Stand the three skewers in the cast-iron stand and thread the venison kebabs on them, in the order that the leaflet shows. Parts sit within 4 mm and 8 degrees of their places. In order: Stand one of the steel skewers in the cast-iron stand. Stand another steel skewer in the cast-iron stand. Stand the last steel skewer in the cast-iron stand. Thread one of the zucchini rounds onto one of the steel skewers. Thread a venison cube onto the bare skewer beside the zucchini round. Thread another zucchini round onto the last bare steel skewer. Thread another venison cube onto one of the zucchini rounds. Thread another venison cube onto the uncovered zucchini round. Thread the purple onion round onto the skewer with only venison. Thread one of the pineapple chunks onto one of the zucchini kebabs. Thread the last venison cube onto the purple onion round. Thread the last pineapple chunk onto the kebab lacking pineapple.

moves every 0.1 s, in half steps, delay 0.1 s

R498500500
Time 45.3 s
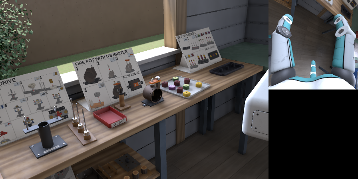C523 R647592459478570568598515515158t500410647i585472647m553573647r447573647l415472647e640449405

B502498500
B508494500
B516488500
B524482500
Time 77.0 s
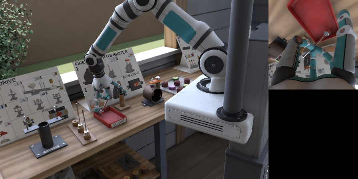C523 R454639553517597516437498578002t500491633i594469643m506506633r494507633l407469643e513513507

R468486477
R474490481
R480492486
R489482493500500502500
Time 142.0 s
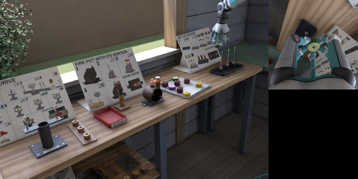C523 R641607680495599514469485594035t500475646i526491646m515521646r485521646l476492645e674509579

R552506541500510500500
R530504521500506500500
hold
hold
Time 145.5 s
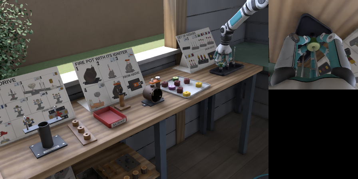C523 R650646687496599514475485596040t500472646i528491646m517523646r483523646l474491645e675529595

Ri503499500r498503500l497499500
R500494498i501500500l498500500
R500470498t500499500m500501500
R500440498
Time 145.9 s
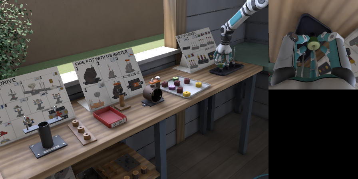C523 R650645687496599514475485596048t500468646i532490646m519526646r481526646l470490646e675529595

R500412498i500500501l499499501
R500400496
R491400491504498502500
R480410484510494503500m501500500
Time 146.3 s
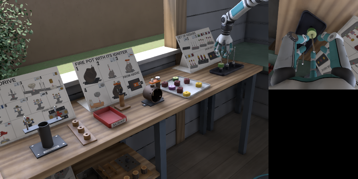C523 R650626687496599515475484595049t500467646i532490647m519526646r481526646l469490647e676521590

R457440470523488506500
R435474456533484509500
R425494449537480510500r500501501
R423500450537478510500
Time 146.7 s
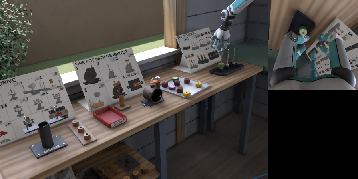C523 R638615681488594533467465587049t500467646i532490647m520526646r481526646l469490647e675507578

R421506450531478509500
R416510448521476506500
R412512449508474499500
R413514451497474494500
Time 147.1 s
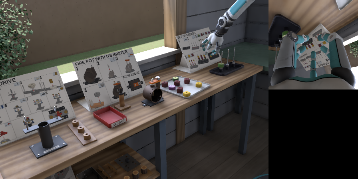C523 R619617670477585548455447571050t500467646i532490647m520526646r481527647l469490647e671501569

R412518449493474493500
R412518449495474492500
R412520449500474496500
R415524450504474498500
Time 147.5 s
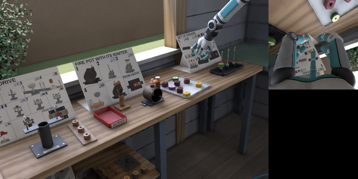C523 R599621659473587540438452562050t500467646i532490647m520526646r481527647l469490647e663503568

R415530450508474499500
R417532450508476501500
R419538452502476498500
R419544454493476489500
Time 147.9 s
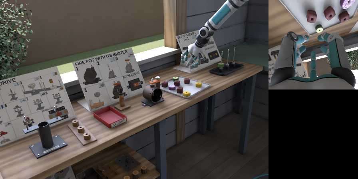C523 R580629648466586539427450547050t500467646i532490647m520526646r481527647l469490647e654507566

R426554459484478480500
R434564464477482476500
R453564475480486478500
R472556485484490482500
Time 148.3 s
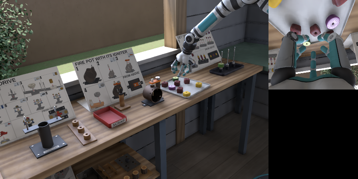C523 R564642640476594522414469540050t500467646i532490647m520526646r481527647l469490647e641520569

R489534493491496489500
hold
hold
hold
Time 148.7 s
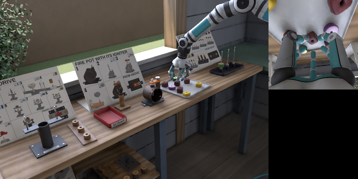C523 R562649638482597516411477539050t500467646i532490647m520526646r481527647l469490647e636530572

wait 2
R502498502
R504498504
hold
R502498500
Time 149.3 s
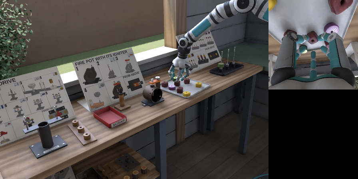C523 R562649639482597517411477539050t500467646i532490647m520526646r481527647l469490647e636530572

hold
hold
R502508498
R502518498
R502526498
